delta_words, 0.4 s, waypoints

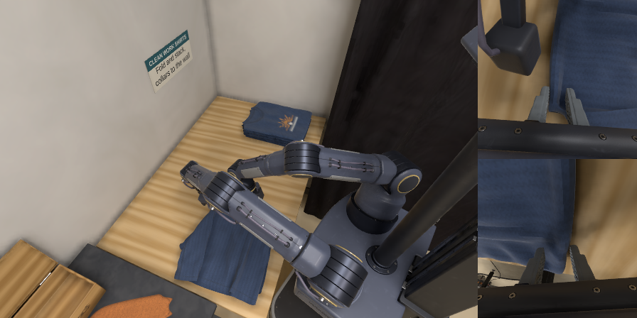R 48 938 549, 37 88 -31, 28 21 94, 36. L -120 936 597, 41 91 -5, -24 5 -97, 23. Base. Camera 980, -3 74 67, 100 5 0

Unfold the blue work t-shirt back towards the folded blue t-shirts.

R left 1 up 2 tipaway 0 open 6 L left 2 up 4 open 19 B500500500
